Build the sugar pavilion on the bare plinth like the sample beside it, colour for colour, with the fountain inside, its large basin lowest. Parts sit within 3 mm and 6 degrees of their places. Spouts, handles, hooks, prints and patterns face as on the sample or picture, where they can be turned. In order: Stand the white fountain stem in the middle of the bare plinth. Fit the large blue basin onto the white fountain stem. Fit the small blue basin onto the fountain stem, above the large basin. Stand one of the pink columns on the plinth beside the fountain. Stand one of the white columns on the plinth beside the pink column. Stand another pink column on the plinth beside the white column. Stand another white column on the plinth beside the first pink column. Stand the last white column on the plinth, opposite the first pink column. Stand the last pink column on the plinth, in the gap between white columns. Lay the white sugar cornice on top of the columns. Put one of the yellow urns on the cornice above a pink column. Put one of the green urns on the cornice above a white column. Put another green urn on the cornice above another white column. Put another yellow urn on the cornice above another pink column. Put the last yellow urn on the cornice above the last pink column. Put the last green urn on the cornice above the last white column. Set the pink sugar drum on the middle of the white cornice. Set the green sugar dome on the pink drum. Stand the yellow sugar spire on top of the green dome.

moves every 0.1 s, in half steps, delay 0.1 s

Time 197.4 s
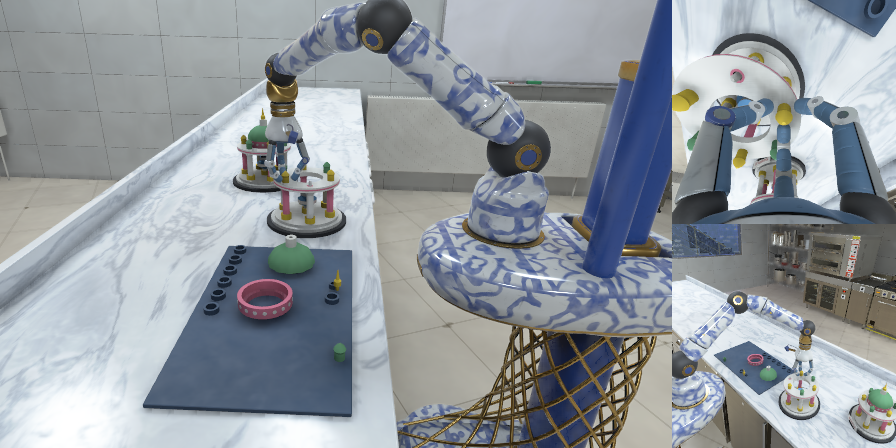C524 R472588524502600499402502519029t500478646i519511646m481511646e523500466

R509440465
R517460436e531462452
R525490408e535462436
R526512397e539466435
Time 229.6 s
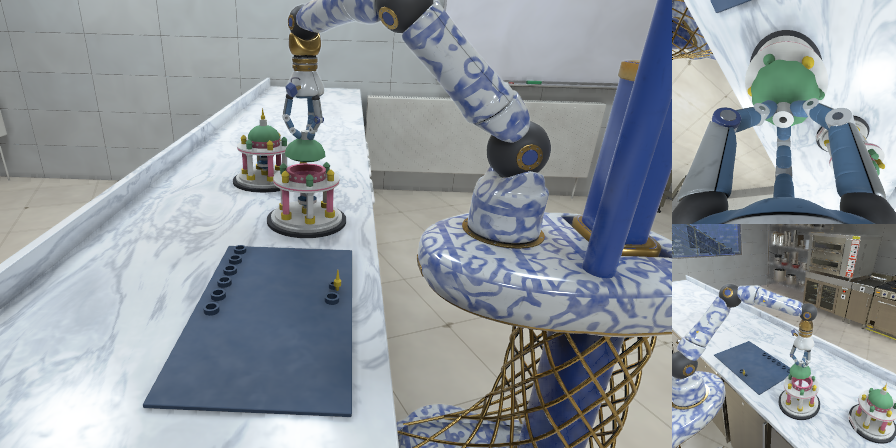C524 R485567534501600498433502574018t500483646i515508646m486508646e529494467

R500534512502502500500
R500524502
hold
hold
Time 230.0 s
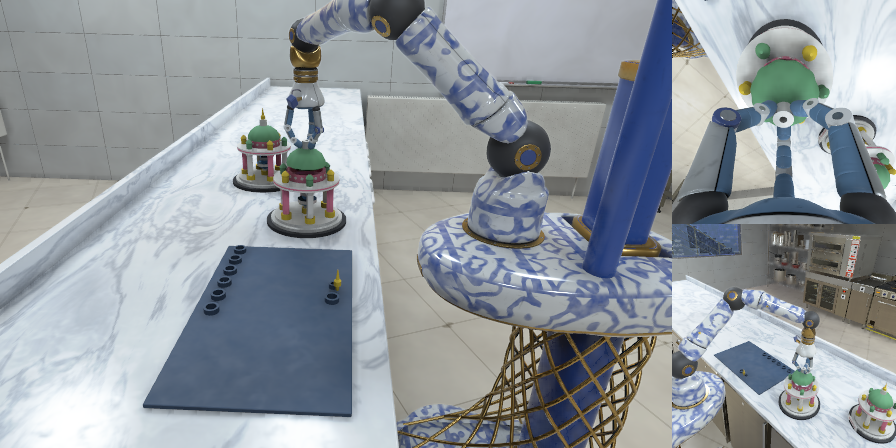C524 R485573536501600499433502574018t500483646i515508646m486508646e527496468

R500498500
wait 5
R500500500500500498500
R500502502501498496500
R498504502501498496500
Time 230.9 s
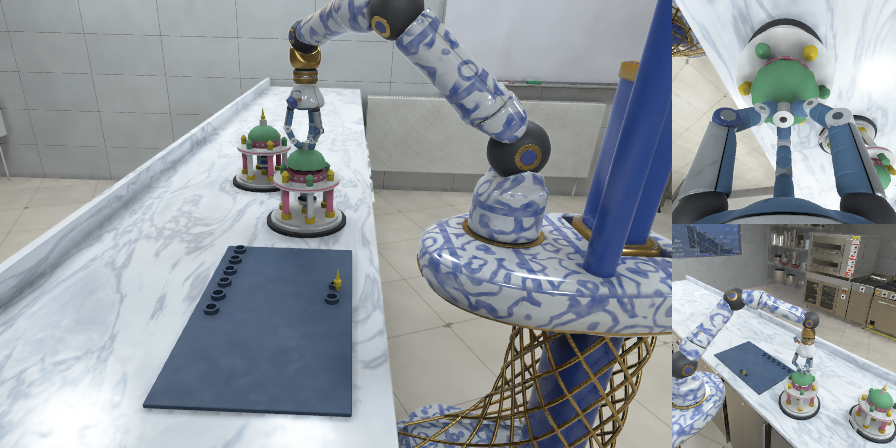C524 R485573536502600499433502574018t500483646i515508646m486508646e527496468

R500504500
R500506500
R500508500
R500510500i492494496m509492495
